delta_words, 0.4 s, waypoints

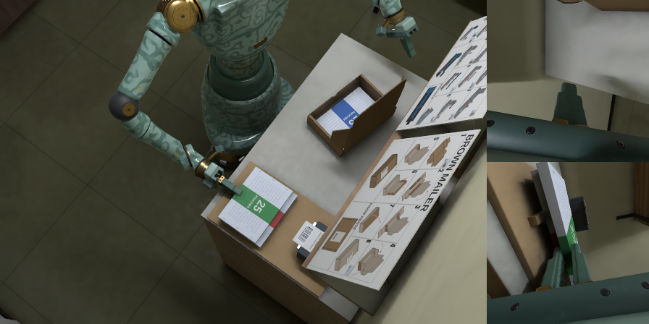R -101 1686 537, 82 9 -57, 7 -100 -5, 12. L 480 1578 979, 47 65 -60, -41 76 51, 0. Base. Camera 1725, -5 93 36, 100 5 0

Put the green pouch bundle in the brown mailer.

R up 5 away 1 tipnear 1 tipright 2 close 5 L right 0 B500500500
